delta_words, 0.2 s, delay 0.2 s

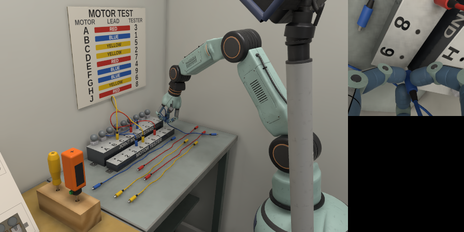R -22 510 1224, -23 96 18, -81 -29 51, 7, tips 0 -9 141, 12 7 132, -11 3 132. Base. Camera 587, 1 37 93, 100 -3 0

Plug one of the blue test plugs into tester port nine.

R left 1 down 7 tipaway 0 close 7t500504498i487495491m515497489 B500500500
